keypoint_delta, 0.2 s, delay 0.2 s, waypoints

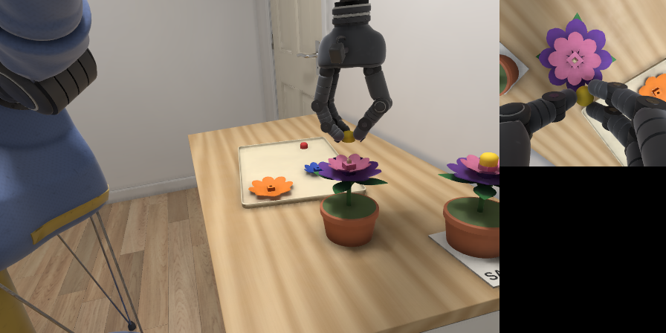R 161 203 612, -1 100 -1, -83 0 56, 12, tips 0 -19 176, 15 16 178, -15 15 178. Camera 400, -4 39 92, 99 11 0

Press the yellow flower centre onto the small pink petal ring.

R491504465492500509511500495t500511496i500493497m500491497
